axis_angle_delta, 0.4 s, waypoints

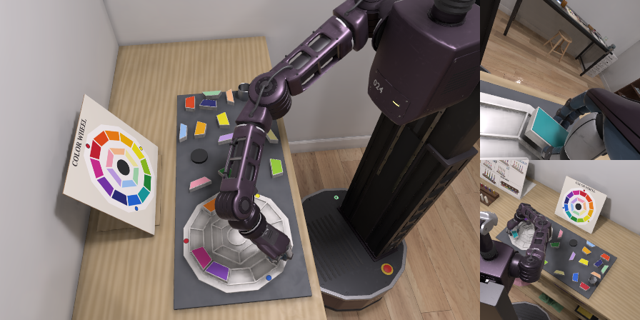R 457 128 52, 0 0 -100, -65 76 0, 27, tips 13 19 104, 20 58 105, 5 59 105, -9 35 47, -18 35 43. Base. Camera 661 407 893, -23 -54 -81, -91 41 -2

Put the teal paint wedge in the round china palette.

position: -0.1 0.1 -1.1; rotation: 0.04 0.07 -1.00 0.5; gripper: 1.2; thumb: 0.1 1.3 -0.3; index: -0.1 -0.7 -0.1; middle: 0.0 -0.5 -0.2; ring: 0.0 -0.1 0.0; little: 0.0 0.0 0.0
base: 0.0 0.0 0.0
